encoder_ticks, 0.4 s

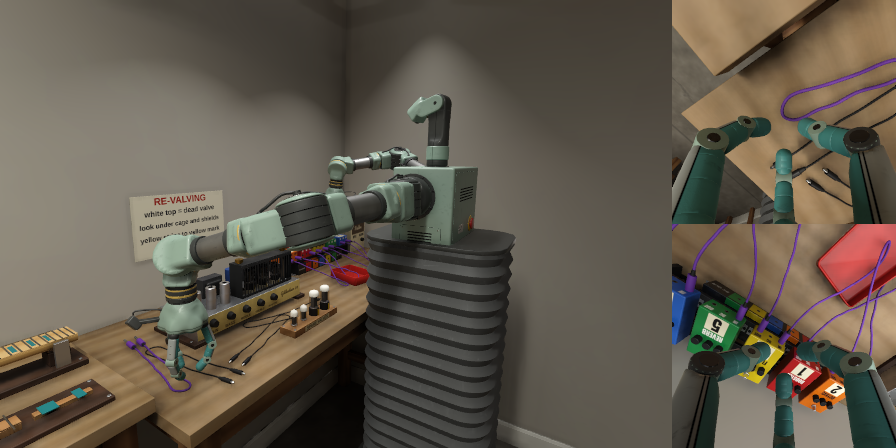R joints 112 39 -113 94 -106 91 112, 557 -230 221, 13 0 -99, -5 100 -1, 32, tips 0 -24 146, 20 12 146, -21 12 147. L joints 86 91 -105 80 -111 85 -39, 320 665 54, 0 0 -100, 100 -4 0, 32, tips 0 24 146, 21 -12 147, -21 -12 147. Torso joints 423. Base. Camera -315 1071 482, 54 -82 -17, -84 -55 1
3327,2492,766,3119,839,3082,3321,32,0,-24,146,20,12,146,-21,12,147,3028,3081,857,2957,783,3016,1610,32,0,24,146,21,-12,147,-21,-12,147,423,0,0,2048

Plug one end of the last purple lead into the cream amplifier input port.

3345,2386,809,3109,798,3101,3537,32,0,-23,146,21,12,146,-22,12,147,3095,3070,962,3090,650,3237,1792,32,0,24,146,21,-12,147,-21,-12,147,423,0,0,2048
